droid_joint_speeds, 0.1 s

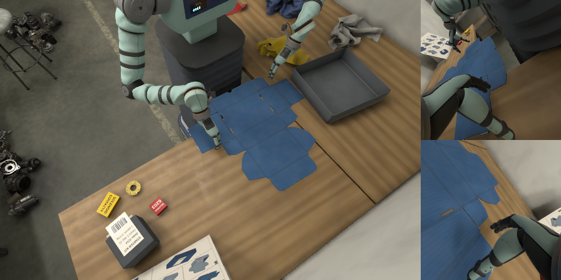R joints 10 29 -24 119 43 -104 66, 398 -207 882, -10 -6 -99, 100 1 -10, 81, tips 12 -10 104, 18 87 105, 3 89 106. L joints 31 78 -64 127 86 -46 -10, 274 226 888, -9 9 -99, -27 96 11, 81, tips 13 10 103, 18 -89 104, 4 -90 105. Torso joints 338. Base. Camera 790 -398 1710, -41 19 -89, 53 84 -6

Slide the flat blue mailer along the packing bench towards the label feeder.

[0.00, 0.00, 0.00, 0.00, 0.00, 0.00, 0.00, 0.00, 0.000, 0.000, 0.000, 0.000, 0.000, 0.000, 0.000, 0.000, 0.000, 0.00, 0.00, 0.00, 0.00, 0.00, 0.00, 0.00, 0.00, 0.000, 0.000, 0.000, 0.000, 0.000, 0.000, 0.000, 0.000, 0.000, 0.000, 0.000, 0.000, 0.00]
